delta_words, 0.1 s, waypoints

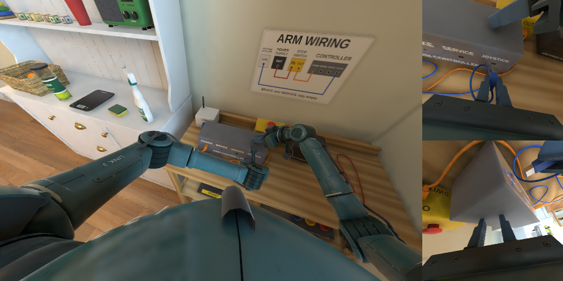R 219 494 452, -46 71 54, -76 0 -65, 30. L 185 548 337, 27 71 64, 93 -2 -37, 14. Base. Camera 611, 0 75 66, 100 0 0

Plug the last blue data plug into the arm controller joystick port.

R down 2 tipaway 0 L right 2 down 16 away 8 tipaway 1 ccw 1 close 14 B499500500
